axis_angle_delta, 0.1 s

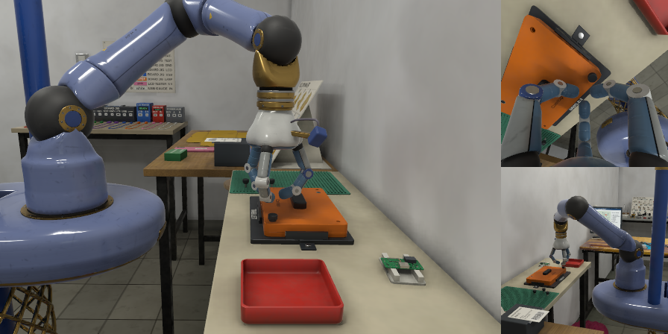R 444 -87 863, 0 0 -100, -99 -16 0, 20, tips 0 -18 133, 15 9 132, -16 9 133. Base. Camera 398 -673 1047, 1 98 -22, 100 -1 1

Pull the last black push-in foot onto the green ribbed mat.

position: -0.2 -1.7 -0.7; rotation: 0.00 0.00 -1.00 8.5; gripper: 2.0; thumb: 0.0 0.0 0.0; index: 0.0 0.0 0.0; middle: 0.0 0.0 0.0
